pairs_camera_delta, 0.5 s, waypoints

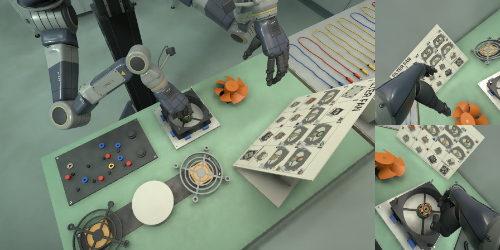R -28 -52 718, 5 40 91, 79 54 -28, 10, tips 18 29 106, 18 65 108, 6 44 74, -10 41 66, -22 39 60. L 211 -169 587, 0 47 88, -51 -76 40, 96, tips 15 12 123, 21 -106 124, 4 -106 125, -13 -107 122, -28 -104 102. Base. Camera 680, 0 -47 -88

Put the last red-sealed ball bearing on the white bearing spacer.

R: position x=-170 y=+69 z=-45 rotation rx=-1.8 ry=-6.4 rz=-10.5 grip=-1 thumb thumb_x=+0 thumb_y=+0 thumb_z=+0 index index_x=+0 index_y=+0 index_z=+0 middle middle_x=+0 middle_y=+0 middle_z=+0 ring ring_x=+0 ring_y=+0 ring_z=-1 little little_x=+0 little_y=+0 little_z=+0 | L: position x=-1 y=+0 z=-1 rotation rx=+0.0 ry=+0.1 rz=-0.1 | base forward=+0 left=+0 turn_left=+0.0
